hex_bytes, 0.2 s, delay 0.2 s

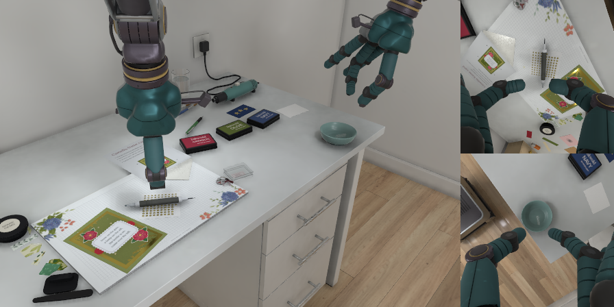R 376 473 1113, -34 94 -7, -19 0 98, 49, tips 0 -40 232, 37 164 207, 0 37 235, -37 159 211. L -165 515 778, -4 98 18, 19 19 -96, 48, tips 0 39 210, 37 -162 209, 0 -37 212, -37 -164 206. Camera 1391, 0 52 85, 100 0 0

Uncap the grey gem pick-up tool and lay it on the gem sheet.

7FF800800800800800C118008008008008008008008008008008008007FC7FC7F2800800800C168008008008007F67F2800800800800800800
